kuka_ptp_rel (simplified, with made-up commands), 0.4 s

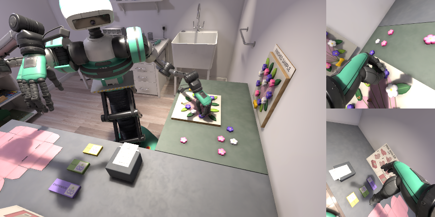R joints 109 40 -72 107 -106 98 -117, 485 -99 391, 0 0 -100, 100 0 0, 96, tips 15 -12 123, 21 106 124, 4 106 125, -13 107 122, -28 104 102. L joints -22 32 37 121 30 -74 21, 352 507 53, 1 -1 -100, -85 -53 0, 0, tips 16 -41 123, 23 -56 125, 6 -56 125, -10 -40 66, -22 -39 60. Torso joints 282. Base. Camera 961 198 667, -75 10 -65, 19 98 -7

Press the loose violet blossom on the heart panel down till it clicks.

R: PTP_REL {A1 0.04, A2 0.16, A3 0.09, A4 0.17, A5 0.08, A6 0.05, A7 0.02}
L: PTP_REL {A1 -0.11, A2 -0.06, A3 0.10, A4 0.24, A5 0.00, A6 -0.08, A7 0.03}
L: GRIP(0.0)
L: SET_thumb({thumb_x 0.9, thumb_y -8.0, thumb_z -1.7})
L: SET_index({index_x -0.4, index_y 4.9, index_z -1.7})
L: SET_middle({middle_x -0.1, middle_y 3.1, middle_z -0.4})
L: SET_ring({ring_x 0.0, ring_y 0.1, ring_z -4.6})
L: SET_little({little_x 0.5, little_y -0.1, little_z -3.7})
